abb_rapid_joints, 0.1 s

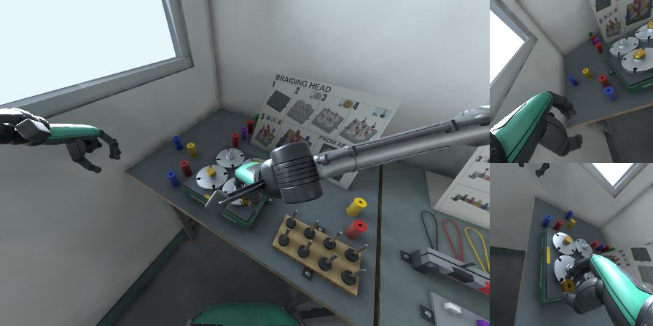R joints 119 37 -111 136 57 -64 83, 379 -3 117, -1 -1 -100, 89 45 -1, 18, tips 15 31 124, 25 66 125, 6 62 125, -10 43 56, -22 42 51. L joints 68 98 -57 116 91 -53 6, 467 388 157, 0 0 -100, -96 26 0, 38, tips 15 -20 124, 24 -73 125, 6 -73 126, -10 -40 66, -21 -39 60. Torso joints 216. Base. Head 1 36. Camera 155 1 468, 71 1 -71, 2 -100 0
T_ROB_R: MoveAbsJ [119.2,37.2,-111.0,136.1,57.2,-63.9,82.9], vmax, fine, tool0;
T_ROB_R: g_MoveTo 17.8;
T_ROB_R: Set_thumb [14.8,31.1,123.8];
T_ROB_R: Set_index [24.7,65.7,125.5];
T_ROB_R: Set_middle [6.5,62.2,125.0];
T_ROB_R: Set_ring [-9.6,42.6,55.9];
T_ROB_R: Set_little [-21.6,41.6,51.2];
T_ROB_L: MoveAbsJ [67.6,97.5,-57.4,116.2,91.1,-52.8,5.5], vmax, fine, tool0;
T_ROB_L: g_MoveTo 38.1;
T_ROB_L: Set_thumb [14.9,-20.1,124.2];
T_ROB_L: Set_index [23.5,-73.0,125.3];
T_ROB_L: Set_middle [6.2,-73.3,125.6];
T_ROB_L: Set_ring [-9.5,-40.3,65.8];
T_ROB_L: Set_little [-21.5,-38.9,59.9];
Set_torso [216.5];
Set_base [0.0,0.0,0.0];
Set_head [1.0,36.0];

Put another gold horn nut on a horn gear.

T_ROB_R: MoveAbsJ [119.7,41.6,-112.6,132.2,64.5,-49.6,58.1], vmax, fine, tool0;
T_ROB_R: g_MoveTo 2.8;
T_ROB_R: Set_thumb [16.8,49.3,117.9];
T_ROB_R: Set_index [22.8,55.6,122.5];
T_ROB_R: Set_middle [6.1,54.0,121.9];
T_ROB_R: Set_ring [-9.7,42.9,55.7];
T_ROB_R: Set_little [-21.2,41.6,51.2];
T_ROB_L: MoveAbsJ [67.6,97.5,-57.5,116.1,91.0,-52.7,5.6], vmax, fine, tool0;
T_ROB_L: g_MoveTo 38.2;
T_ROB_L: Set_thumb [15.1,-20.0,124.1];
T_ROB_L: Set_middle [6.2,-73.5,125.6];
T_ROB_L: Set_little [-21.1,-39.2,59.6];
Set_base [0.1,0.2,0.0];
Set_head [1.1,36.0];
